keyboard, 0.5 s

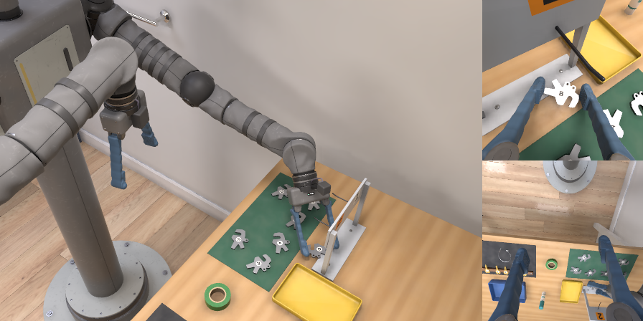R -223 673 686, 0 100 0, 34 0 94, 124. L 211 945 656, 22 72 -66, -97 6 -25, 63. Camera 965, 1 70 72, 100 -1 0

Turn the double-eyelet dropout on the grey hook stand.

L> r3 w1 k1 q11 j1 x3
